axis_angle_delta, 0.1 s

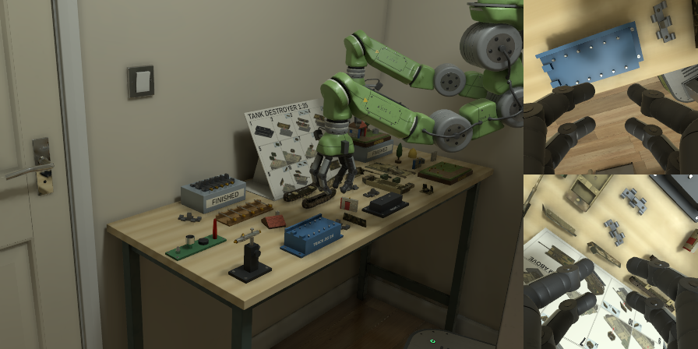R 499 -55 238, -1 0 -100, -42 91 0, 29, tips 18 -22 146, 18 22 147, -18 22 147, -18 -22 147. L 392 394 166, -1 0 -100, -57 -82 0, 29, tips 18 22 147, 18 -23 147, -18 -23 147, -18 22 147. Base. Camera -60 1680 658, 43 -84 -33, -88 -47 3

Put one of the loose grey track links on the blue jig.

right position: 0.0 -6.0 -1.6; rotation: 0.01 -0.02 1.00 19.2; gripper: 2.9; thumb: 0.0 0.0 0.0; index: 0.0 0.0 0.0; middle: 0.0 0.0 0.0; ring: 0.0 0.0 0.0
left position: 1.6 -3.9 -1.6; rotation: -0.01 -0.01 -1.00 26.5; gripper: 2.9; index: 0.0 0.0 0.0; middle: 0.0 0.0 0.0; ring: 0.0 0.0 0.0
base: 0.0 0.0 0.0
